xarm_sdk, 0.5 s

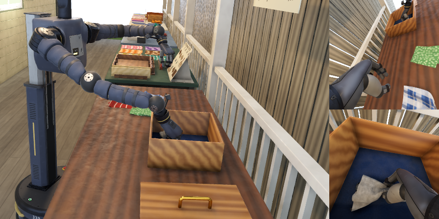R 725 -220 26, -22 36 -91, 97 -2 -24, 0, tips 14 37 125, 25 49 125, 7 50 126, -10 43 56, -22 42 51. L 505 401 240, -1 0 -100, -82 58 1, 21, tips 16 -29 124, 23 -65 125, 7 -65 125, -10 -40 66, -21 -39 60. Base. Camera 1040 -1629 686, -23 91 -33, 96 27 8
right.set_servo_cartesian([725.5, -220.3, 26.1, -165.0, -20.1, 83.8])
right.set_gripper_position(0)
right.move_thumb(13.7, 37.2, 124.5)
right.move_index(24.8, 48.6, 125.2)
right.move_middle(6.8, 50.1, 125.6)
right.move_ring(-10.4, 42.9, 55.9)
right.move_little(-21.9, 41.7, 50.6)
left.set_servo_cartesian([504.5, 400.7, 240.1, 179.7, -0.2, -125.2])
left.set_gripper_position(185)
left.move_thumb(15.5, -28.9, 123.9)
left.move_index(23.3, -64.7, 125.2)
left.move_middle(6.6, -64.8, 125.3)
left.move_ring(-9.6, -39.9, 65.7)
left.move_little(-21.0, -38.6, 59.8)
base.move(0.0, 0.0, 0.0)

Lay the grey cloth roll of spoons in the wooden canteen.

right.set_servo_cartesian([725.0, -220.1, 25.6, -164.9, -20.1, 83.8])
right.set_gripper_position(330)
right.move_thumb(15.4, 17.3, 124.4)
right.move_index(24.4, 73.7, 125.4)
right.move_middle(6.8, 74.2, 125.1)
right.move_ring(-10.4, 40.9, 61.9)
right.move_little(-21.0, 39.7, 57.0)
left.set_servo_cartesian([504.3, 400.8, 240.3, 179.7, -0.2, -125.2])
left.set_gripper_position(187)
left.move_index(23.3, -64.8, 125.2)
left.move_middle(6.1, -65.0, 125.7)
left.move_little(-21.2, -39.1, 59.4)
base.move(0.2, 0.0, 0.0)
